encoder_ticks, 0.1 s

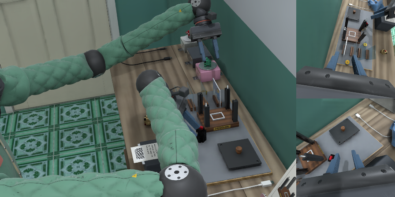R joints 93 16 -93 109 -123 105 114, 737 95 877, 58 -27 -77, -42 -91 0, 37. L joints 63 47 -33 80 -81 102 -61, 876 417 954, 3 -63 -78, -100 -1 -3, 40. Torso joints 492. Camera 518 -1003 1732, 6 84 -54, 99 -14 -9
3111,2226,989,3292,643,3241,3350,37,2760,2587,1676,2953,1129,3213,1356,40,492

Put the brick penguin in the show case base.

3126,2213,976,3280,662,3240,3372,37,2760,2588,1676,2953,1130,3213,1356,40,491
